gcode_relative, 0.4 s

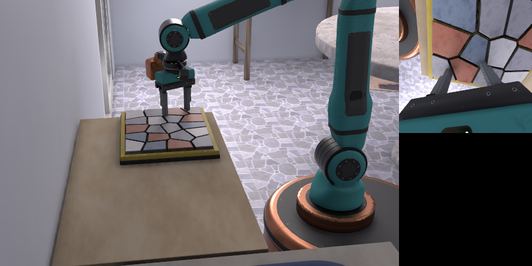R 593 48 845, 0 0 -100, 84 54 0, 66. Camera 548 1505 1423, -2 -91 -41, -100 2 -1

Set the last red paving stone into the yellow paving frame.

G91 G1 X0.8 Y0.1 Z36.3
